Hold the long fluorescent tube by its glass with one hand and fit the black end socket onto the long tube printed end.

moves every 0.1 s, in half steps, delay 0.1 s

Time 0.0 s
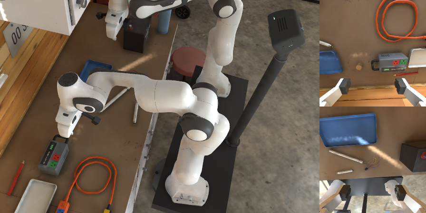C554 R479776557500600500530500595080e597728576 L442797435500600500470500405080e558725409

hold
R500502504500496500500 L505502508500508500500
R503504508500492502500 L514502519500520500500
R506506515500484504500 L529504541500542500500
R509510523500474504500 L545508563500566500500
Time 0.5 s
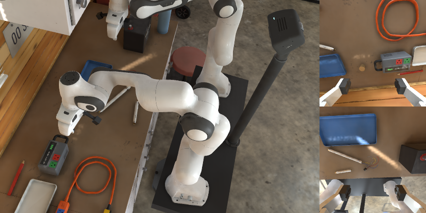C554 R479776558499600500527500596080e598727577 L444797437500600500463500407080e559725409

R509514529501468506500 L555512578500580500500
R509516529501466506460 L557514582500586500500
R509514527501464506460 L559516582500586500500
R509516529501464508460 L560516584500586500460
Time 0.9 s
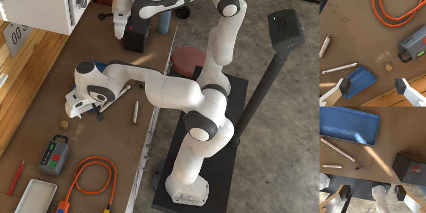C554 R481779564495600500500500600080e603726578 L457800456500600500413500451080e564725409

R509518531499466508500 L560516584500588500460
R509518529499466506500 L560518584502588500460
R509520527499466506472 L557520582502586500500
R509520527499466506500 L557520582500586500464
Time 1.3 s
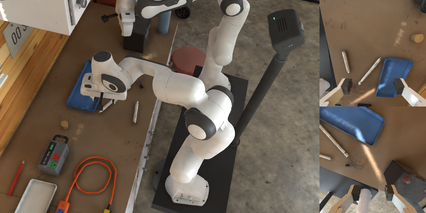C554 R483784571490600497472500596038e608725579 L470804474500600500402500518063e567725409

R509520525497466506500 L559524582500588498500
R507524523497466506500 L557526582500588498500
R506526521497466506500 L557526580502586500500
R508528519496466504500 L557528580502586500500
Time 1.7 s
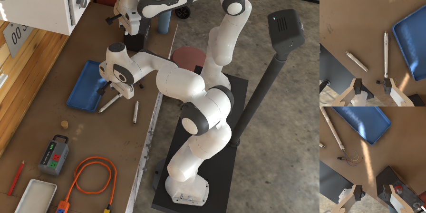C554 R485789576487599492447500585038e611725580 L483809493500600499436500577038e565725411

R506528513496466504500 L557534580502586500500
R503528510496468504500 L555536580500586500500
R502522504496474504500 L555540578500588500500
R500514502498482502500 L553544577502588500500
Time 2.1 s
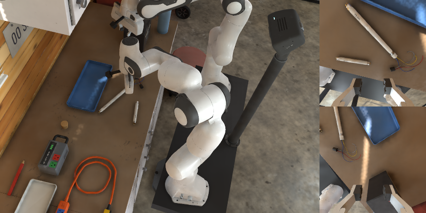C554 R486795579487598486427500568038e611725581 L495816511500600499499501600038e561725417

R500506502498492500500 L552552573502586500500
R500502500500498500500 L550558569500586500500
L543562560500584500500
L531562547502582498500
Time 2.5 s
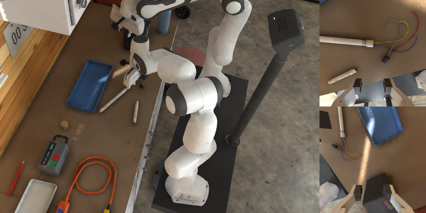C554 R486796579487598484422500563038e611725581 L507828527500600499563501578038e555728427

L520552532502566498500
L510536517502544500500
L505518506502522502500
hold
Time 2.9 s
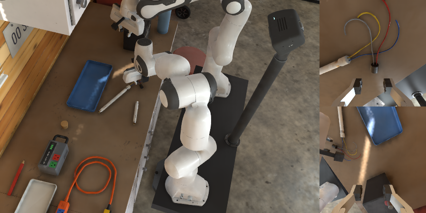C554 R486796579487598484423500563038e611725581 L511838533500600500591500542038e550731436

hold
L498500500
L498500500500500500500
L502506500
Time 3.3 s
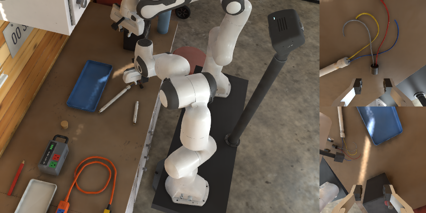C554 R486796579487598484423500563038e611725581 L511839533500600500591500542038e550731436

L508514499
L508526499
L504534500
L502534500
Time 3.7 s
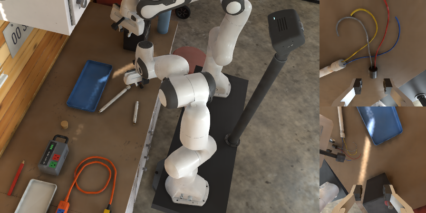C554 R486796579487598484423500563038e611725581 L512843533500600500591500541038e550731437

L502528500
L500520500
L498514500
hold
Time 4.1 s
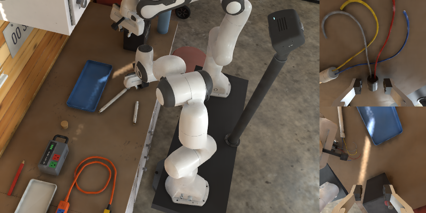C554 R486796579487598484423500563038e611725581 L512848533500600500591500541038e547733440

hold
L500500500500500500462
hold
hold
hold
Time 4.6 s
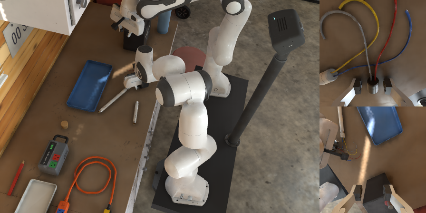C554 R486796579487598484423500563038e611725581 L512849533500600500591500541038e547733440

hold
hold
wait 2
L500482500
L498460496500498500500
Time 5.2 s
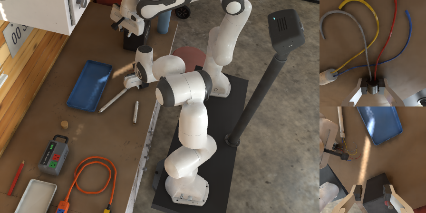C554 R486796579487598484423500563038e611725581 L512849533500600500591500541018e547733440

L488430485500488500500
L477410470500476498500
L462406450500456498500
L448418431498438500500
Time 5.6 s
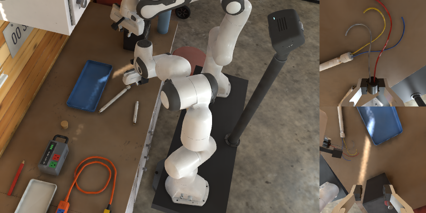C554 R486796579487598484423500563038e611725581 L510835529500600501587500550018e552729432

L437438418498430500500
R500502498 L432456411500426498500
R499506488 L425472406500424498500
R499512472 L423484404498424500500
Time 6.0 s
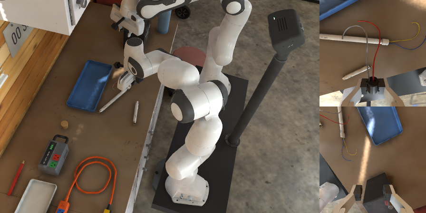C554 R486796579487598484423500563038e611725581 L497821512500600501550499587018e559726420

R499524450 L423494404498426500500
R496532430 L423502404498426500500
R495538418 L421510406500426500500
R495542416 L421518406500426500500
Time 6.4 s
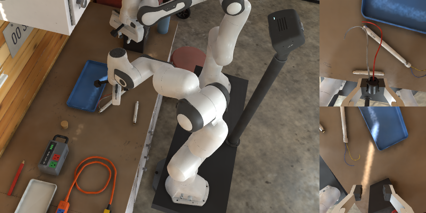C554 R486801569487598484423500563038e609725580 L480818491500600500493500600018e561725414

R495542416 L421526408498426500500
R495542414 L422530412498426500500
R497544416 L429532423498428502500
R497546418 L441532436498434502500
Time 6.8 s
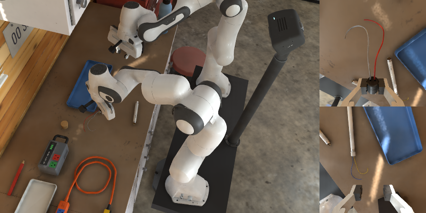C554 R484810550487598485423500564038e604726577 L462824471501600500439500579018e556725414

R495548420 L459524458500452502500
R495550420 L475516477500472500500
R497554422 L489506491498486500500
R496556428 L496502498
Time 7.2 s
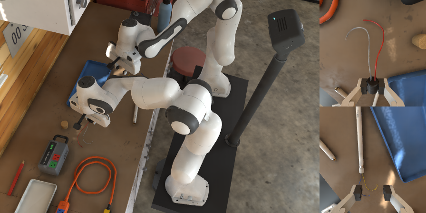C554 R484821531487598485423500563038e596728573 L453829460501600500413500550018e550726415

R497558438 L500500500
R497552450
R497538470
R500524484
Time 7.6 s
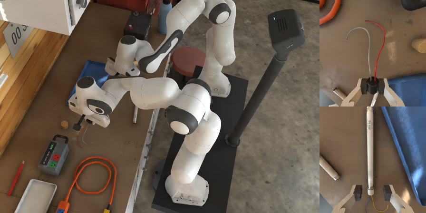C554 R483832518487598485423500563038e587732568 L452829460500600500412501548018e550726415

R501510494
hold
hold
hold
R498512502
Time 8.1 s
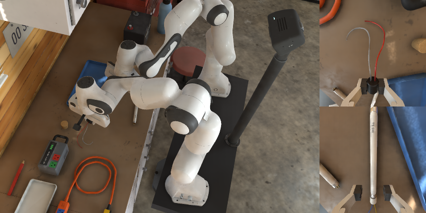C554 R483836515487598484423500563038e585733567 L452829460500600500412501548018e550726415

R498526502
R498540502
R498542500
R500538500
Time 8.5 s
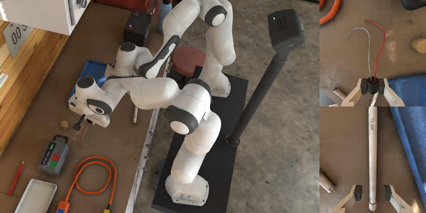C554 R483841515487598484423500563038e582735566 L452829460500600500413501548018e550726415

R500530500
R500520500
R500512500
hold
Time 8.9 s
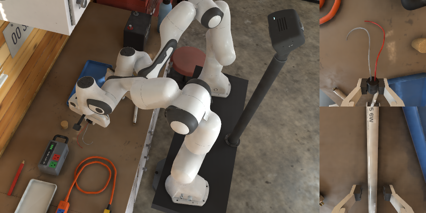C554 R482848515487598484423500563038e578737565 L452829460500600500413501548018e550726415

hold
R500500500500500500462
hold
hold
hold
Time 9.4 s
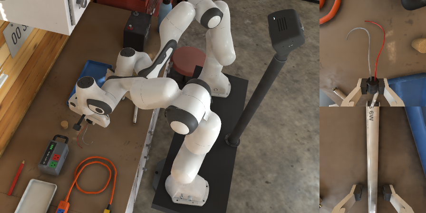C554 R483849515487598484423500563037e578737565 L452829460500600500413501548018e550726415

hold
hold
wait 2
R500492500 L503506508
R500482500 L508514517
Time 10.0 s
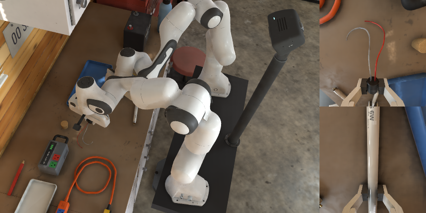C554 R483849516487598484423500563015e578737565 L452829460500600500412500548018e550726415

R500468500500496500500 L515524530
R500460500500490500500 L520528540
R500458500500484500500 L523526544
R500464500500480500500 L522520540502502502500
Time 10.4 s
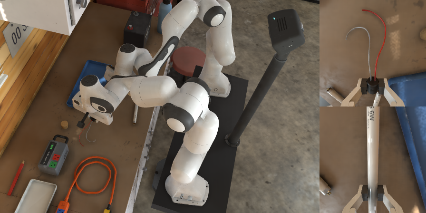C554 R483841516488598484419500559015e581735567 L456835467501600499412501548018e548727417

R500474500500482500500 L517512530
R500484500500488498500 L510506519500500500500
R500494500 L503500510
hold
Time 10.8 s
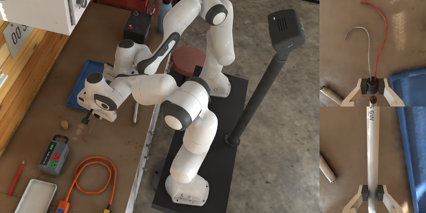C554 R483837515490598482413500549015e583734568 L459837473500600500413500549018e547727419

hold
hold
L505500506500500496500
L508500515497500492500
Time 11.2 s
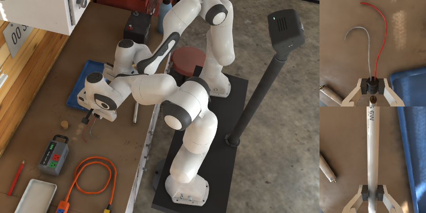C554 R483837516490598482413500549015e584734568 L459837473500600500413500549018e547727419

L510502521495500490500
L513500523495500490500
L510500517495500492500
L505500511497502494500
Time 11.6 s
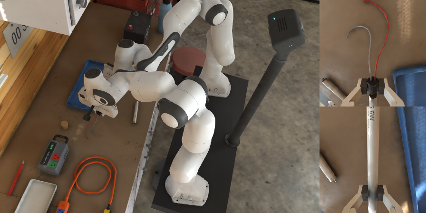C554 R483837515490598482413500549015e584734568 L462837478507600496413508548018e545728421

hold
L500500502
R500498500
hold
hold
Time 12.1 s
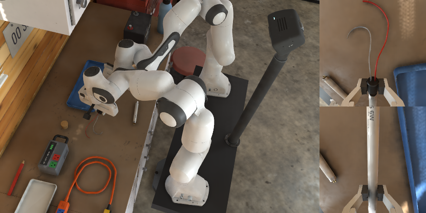C554 R483836516490598482413500549015e584734568 L462837479509599496413510549018e544729422

L502500502
L502500504
L503500506
L503500508
L505500510
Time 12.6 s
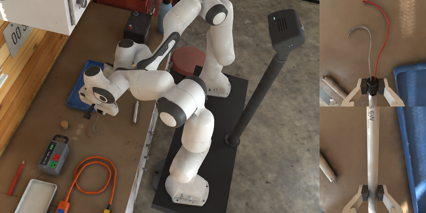C554 R483836516490598482413500549015e584734568 L463837480509599496413510549018e544729422

L505500511
L507500513
L509498513
L510498515500500500500
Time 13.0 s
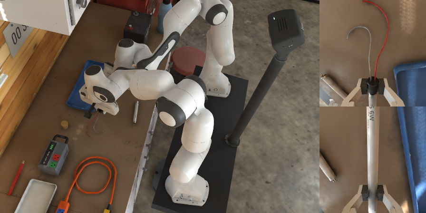C554 R483836516490598482413500549015e584734568 L463837481509599495413510549018e544729423

L510498515
L510500515
L507500511
hold
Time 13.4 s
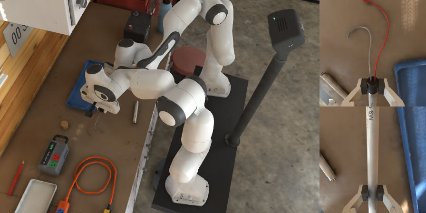C554 R483836516490598482413500549015e584733568 L464837482509599495413510548018e544729423

hold
L507498509
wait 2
L502500504
L500500496
R499500492498498502500 L497500492
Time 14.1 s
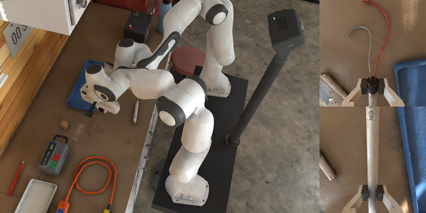C554 R483836516491598482413500549015e584733568 L464837482509599495413510549018e544729423

R500500496 L495500492
hold
L498500496
hold
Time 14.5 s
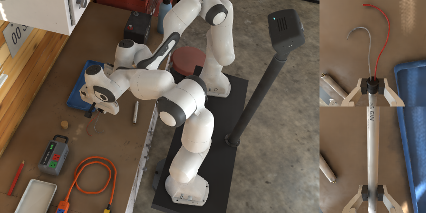C554 R483836515490598482413500549015e584734568 L463837481509599495413510549018e544729423

hold
L500500500500500500520
L500500502
hold
hold
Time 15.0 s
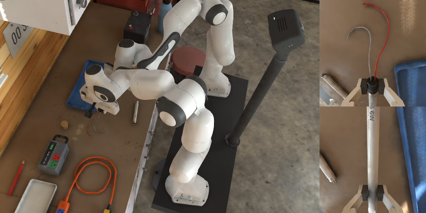C554 R483836515490598482413500549015e584734568 L463837481509599495413510549020e544729423

hold
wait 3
R500506500 L498492496
R500514500 L495480489
R500526500 L490462481
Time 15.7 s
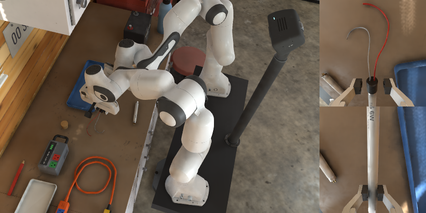C554 R483837515490598482413500549015e584734568 L463836481509599495413510549038e545729422

R500534500 L485450475502500504500
R500538500 L481442472503500506500
R500532500 L483440470503498508500
R500526500 L485444473505498508500
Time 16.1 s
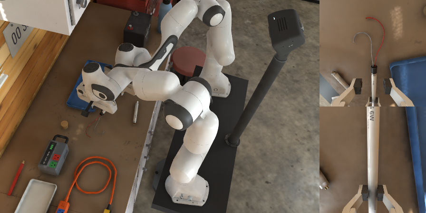C554 R483843516490598482413500549015e580736567 L461828477507600497413508549038e549727418

R502520500 L488452479505500508500
R500512500 L490468485503500506500
R500508500 L495480490500500504500
L498492496
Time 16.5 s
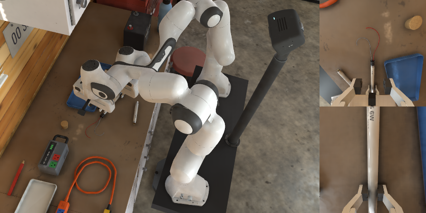C554 R483848516490598482413500549015e578737567 L457816471501600500413501549038e555725414

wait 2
R500500500
R500500500500500500523
L500500500
hold
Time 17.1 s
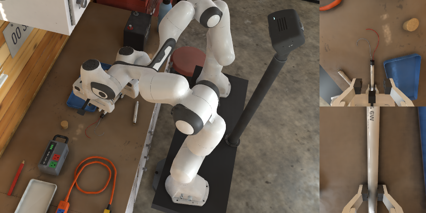C554 R483849515490598482413500549015e578737567 L457815471500600500413500549038e556725414

hold
hold
hold
R500498500
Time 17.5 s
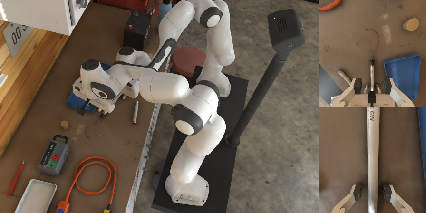C554 R483849515490598482413500549038e578737567 L457815470500600500413500549038e556725414

R500488500
R500474502
R503450506
R505430510
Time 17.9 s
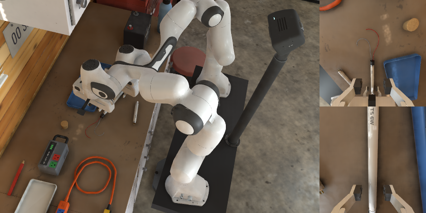C554 R483845516490598482413500549038e579736567 L457814470500600500413500549038e556725414

R508418515
R510420519
R512428519
R512438517
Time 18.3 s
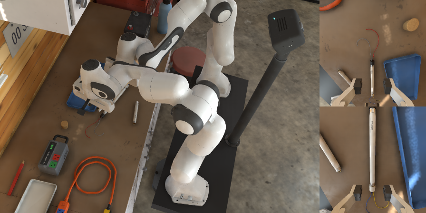C554 R484829519489598481413500549038e589731570 L457815470500600500413500549038e556725414

R508458515
R503474512
R502490504
hold
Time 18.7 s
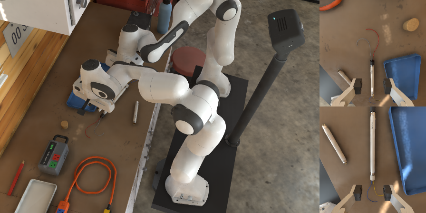C554 R486819522490598481413500549038e596728572 L457815471500600500413500549038e556725414

hold
hold
hold
hold
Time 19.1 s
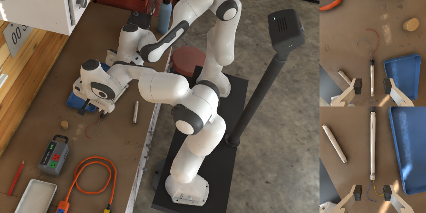C554 R487819522490598481413500549038e596728572 L457814471500600500413500549038e556725414

hold
hold
hold
hold
